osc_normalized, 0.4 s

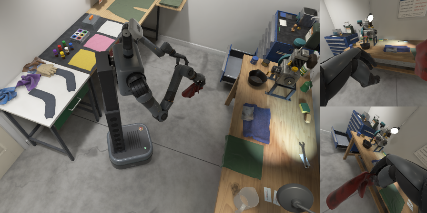R 536 -112 352, 12 2 -99, 99 8 12, 0, tips 15 46 120, 25 59 124, 6 60 124, -13 55 121. L 521 159 272, 15 -56 -81, -98 -1 -18, 30, tips 17 -23 123, 26 -70 125, 6 -70 125, -15 -70 121. Base. Camera -78 -1080 1531, 20 56 -80, 97 -25 6

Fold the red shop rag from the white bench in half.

[0.000, 0.000, 0.000, 0.000, 0.000, 0.000, 1.00, 0.000, 0.000, 0.000, 0.000, 0.000, 0.000, 0.000, 0.000, 0.000, 0.000, 0.000, 0.000, 0.000, 0.000, 0.000, 0.000, 0.000, 0.000, 0.36, 0.000, 0.000, 0.000, 0.000, 0.000, 0.000, 0.000, 0.000, 0.000, 0.000, 0.000, 0.000, 0.763, 0.001, 0.002]
